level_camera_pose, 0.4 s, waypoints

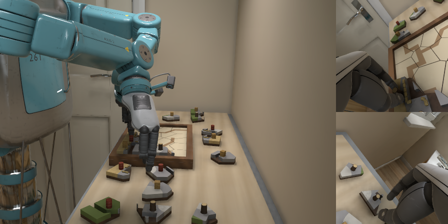R -37 266 647, 1 100 0, 20 0 -98, 11, tips 15 29 125, 16 65 125, 6 43 74. L -110 314 1013, 4 100 7, 26 6 -96, 2, tips 16 -36 124, 15 -61 125, 6 -44 70. Base. Camera 377, 0 24 97, 100 -2 0
R491566412501600500520500402011t500500500i500500500m500500500 L473579503504600507526506404002t500500500i500500500m500500500 B500500500

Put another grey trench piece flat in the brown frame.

R490566406501600500520500402011m500501500 L473575503504600507526506404007t500505500i500496500
